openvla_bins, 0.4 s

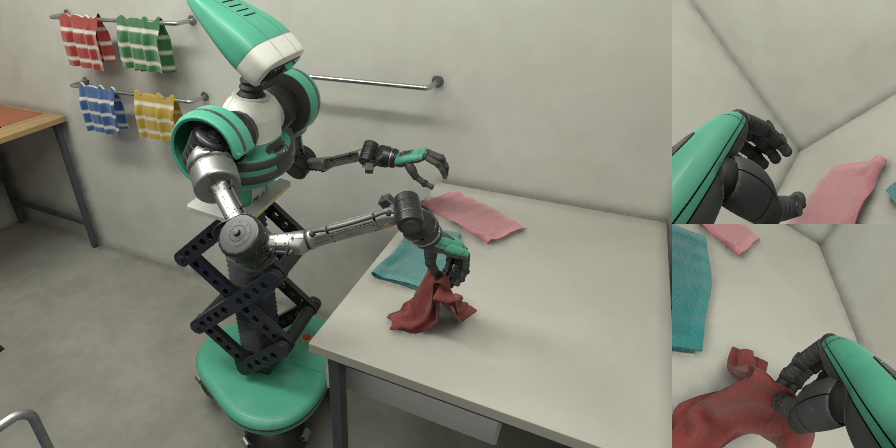R 223 115 1082, 3 87 49, 88 -26 40, 1, tips 16 43 122, 19 60 125, 5 57 125, -12 53 122, -27 54 109. L 297 -131 1495, 72 69 10, -61 54 58, 40, tips 15 -19 124, 21 -74 125, 4 -75 125, -13 -75 121, -28 -77 109. Base. Camera 976, -4 -87 -50

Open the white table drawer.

122 88 114 128 122 124 0 128 128 128 128 128 128 128 128 128 128 128 128 128 128 128 128 128 128 128 128 128 107 128 128 128 128 128 128 128 128 128 128 128 128 128 128 128 128 128 128
